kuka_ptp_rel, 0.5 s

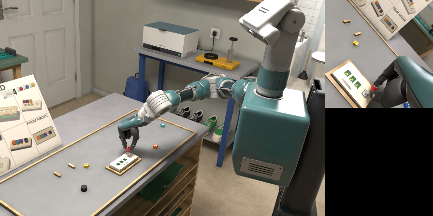R joints 59 54 -73 123 37 -76 67, 504 -127 69, 1 1 -100, 100 5 1, 5, tips 15 29 125, 16 53 126, 6 45 65, -10 41 59, -22 41 53. Torso joints 660. Base. Camera 90 878 762, 25 -87 -43, -95 -31 8

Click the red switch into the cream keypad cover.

PTP_REL {A1 -1.12, A2 -15.58, A3 -1.27, A4 -4.76, A5 -7.90, A6 -17.47, A7 16.25}
GRIP(0.0)
